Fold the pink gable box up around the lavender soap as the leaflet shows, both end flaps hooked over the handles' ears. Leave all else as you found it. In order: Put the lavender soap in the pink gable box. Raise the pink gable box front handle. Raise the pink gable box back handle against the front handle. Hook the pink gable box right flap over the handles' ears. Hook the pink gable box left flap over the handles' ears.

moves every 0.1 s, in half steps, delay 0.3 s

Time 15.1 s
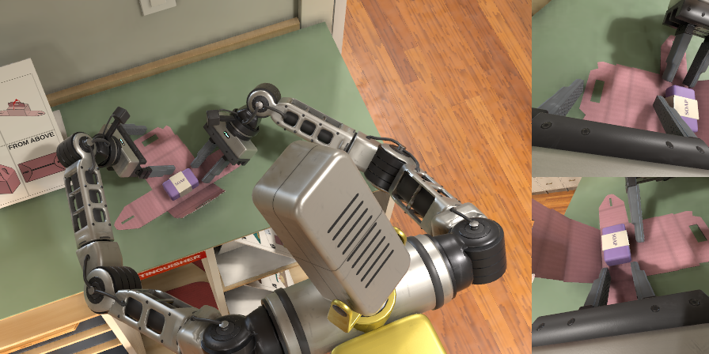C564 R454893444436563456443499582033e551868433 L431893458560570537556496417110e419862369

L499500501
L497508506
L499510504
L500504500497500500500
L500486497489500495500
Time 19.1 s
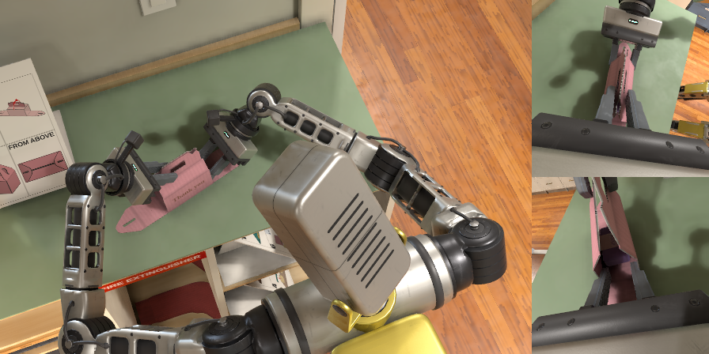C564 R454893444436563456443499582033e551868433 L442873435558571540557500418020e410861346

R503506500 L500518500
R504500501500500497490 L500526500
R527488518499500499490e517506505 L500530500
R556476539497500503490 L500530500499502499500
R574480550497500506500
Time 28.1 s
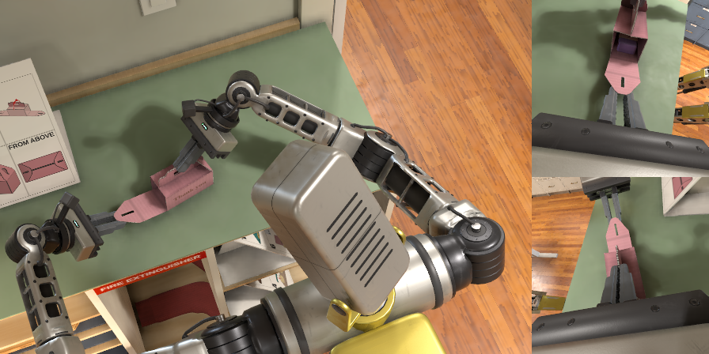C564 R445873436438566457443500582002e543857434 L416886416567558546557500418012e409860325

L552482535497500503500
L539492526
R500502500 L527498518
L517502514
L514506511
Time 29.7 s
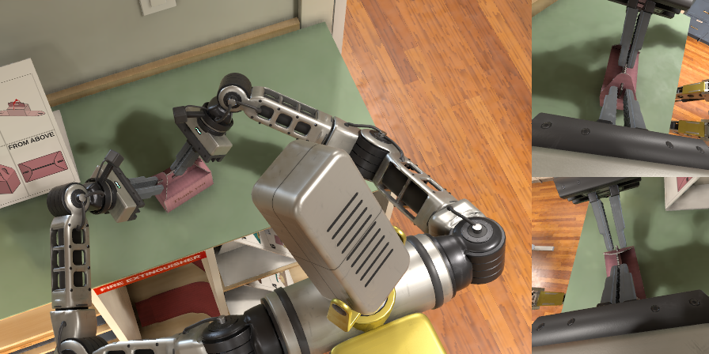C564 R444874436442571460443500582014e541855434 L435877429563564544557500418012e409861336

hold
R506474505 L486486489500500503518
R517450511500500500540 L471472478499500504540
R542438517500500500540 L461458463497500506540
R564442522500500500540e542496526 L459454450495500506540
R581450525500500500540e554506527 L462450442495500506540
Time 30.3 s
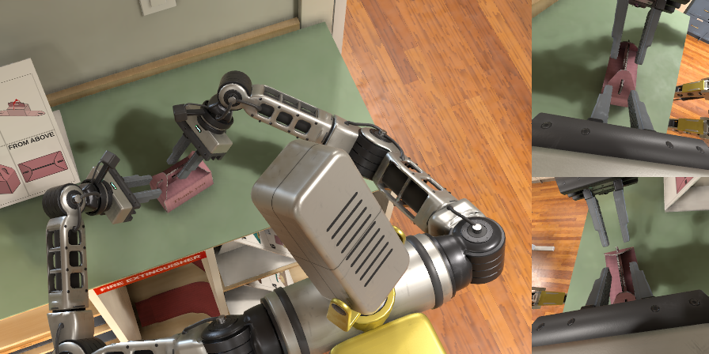C564 R445871436442571460443500582030e541854434 L432875427562565544557500418042e408860335

R586464523500500500538 L467454441495500506518
R574476521 L473462453
R556482514499500499500 L481474465497502503500
R530490506 L488488481
hold
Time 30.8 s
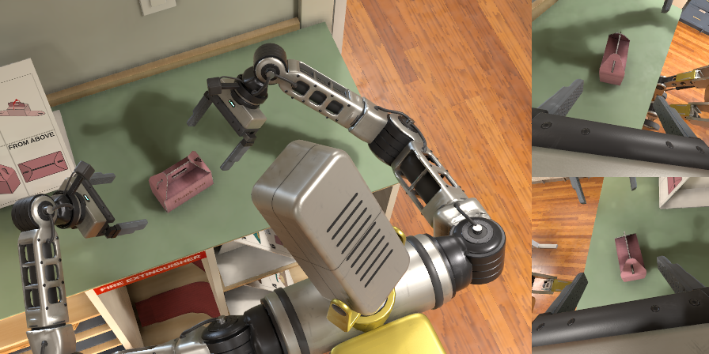C564 R463858442442571460443499582110e553853441 L422862414558570541558500418110e405850326

L500500500
hold
hold
hold
hold
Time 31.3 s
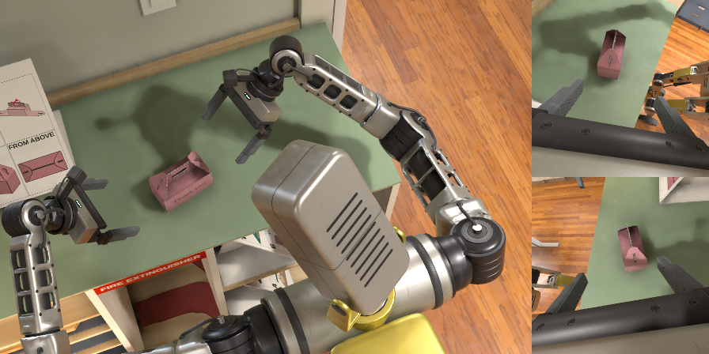C564 R469856444442571460443500582110e558854443 L421860410558571540557500418110e405846322

hold
hold
hold
hold
hold
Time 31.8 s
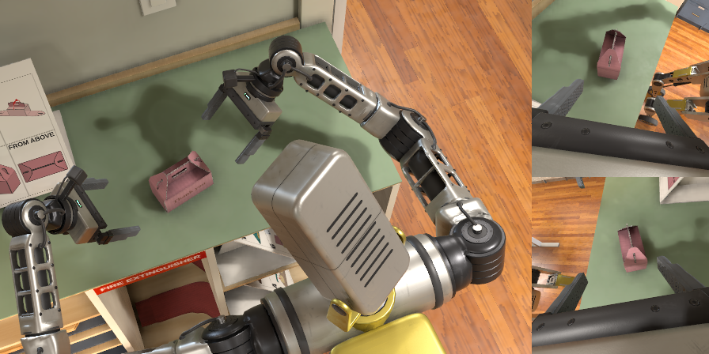C564 R469856444442571460443500582110e558854443 L421860410558571540557500418110e405846323

hold
hold
hold
hold
hold
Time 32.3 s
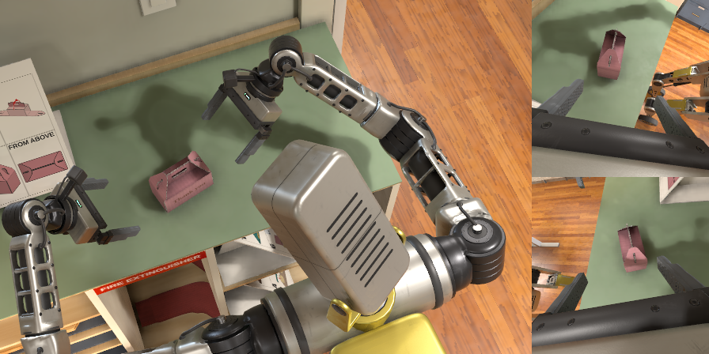C564 R469856444442571460443500582110e558854443 L421860410558571540557500418110e405846323

done
